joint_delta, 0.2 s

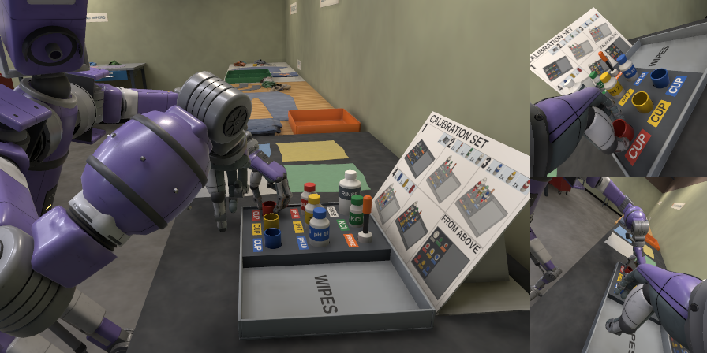R joints 86 58 -30 106 108 -96 -40, 442 -225 193, 0 1 -100, 8 100 1, 48, tips 15 15 124, 24 78 125, 6 79 125, -10 40 66. L joints 107 47 -86 115 52 -63 51, 527 83 58, 1 -1 -100, -91 42 -1, 29, tips 15 -24 124, 24 -67 125, 6 -68 125, -10 -43 56. Torso joints 389. Base. Camera 493 -816 480, 3 93 -36, 100 -4 -3

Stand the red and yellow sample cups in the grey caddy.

R500500500500500500500501t500499500i500499500m500500500r500501499 L499500500499500501500485t500497500i499502500m500502499r500500500 B500500500
